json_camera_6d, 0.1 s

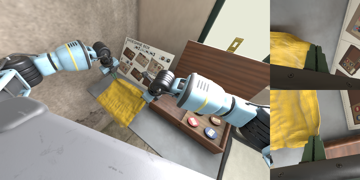R 61 43 572, -22 35 91, 67 -62 40, 2. L -136 -90 678, 15 50 86, 73 -63 24, 2. Base. Head 20 50. Camera 561, 0 -64 -77
{"right": {"position": [0.061, 0.043, 0.572], "rotation": [-0.708, -0.699, 0.097, 0.670, -0.623, 0.403], "gripper": 0.002}, "left": {"position": [-0.136, -0.090, 0.678], "rotation": [-0.664, -0.593, 0.456, 0.734, -0.634, 0.243], "gripper": 0.002}, "base": [0.000, 0.000, 0.000], "head": [0.349, 0.873]}

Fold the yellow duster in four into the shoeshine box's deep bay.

{"right": {"position": [0.081, 0.015, 0.573], "rotation": [-0.710, -0.698, 0.097, 0.671, -0.627, 0.395], "gripper": 0.000}, "left": {"position": [-0.116, -0.119, 0.680], "rotation": [-0.664, -0.594, 0.454, 0.731, -0.642, 0.230], "gripper": 0.000}, "base": [0.000, 0.000, 0.000], "head": [0.350, 0.873]}
